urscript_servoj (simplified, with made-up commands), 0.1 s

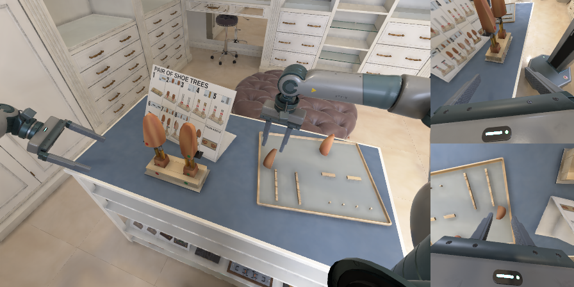R joints 81 64 -89 108 -96 84 -88, 551 -397 132, 0 0 -100, 73 68 1, 54. L joints 76 29 -90 36 139 -90 73, 721 220 134, -24 -75 -62, -95 30 0, 128. Torso joints 811. Base. Head -19 46. Camera 133 -27 677, 65 -23 -72, -33 -95 0
right: servoj([1.4100, 1.1179, -1.5577, 1.8937, -1.6821, 1.4603, -1.5352])
right: rq_move(148)
left: servoj([1.3349, 0.5128, -1.5624, 0.6329, 2.4174, -1.5703, 1.2750])
left: rq_move(0)
set_torso([0.811])
set_base([0.000, 0.000, 0.0000])
set_head([-0.3331, 0.8011])

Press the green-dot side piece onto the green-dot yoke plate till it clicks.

right: servoj([1.4003, 1.1092, -1.5987, 1.8804, -1.7015, 1.4143, -1.5342])
left: servoj([1.3339, 0.5110, -1.5624, 0.6289, 2.4174, -1.5713, 1.2730])
set_base([0.000, 0.000, -0.0003])
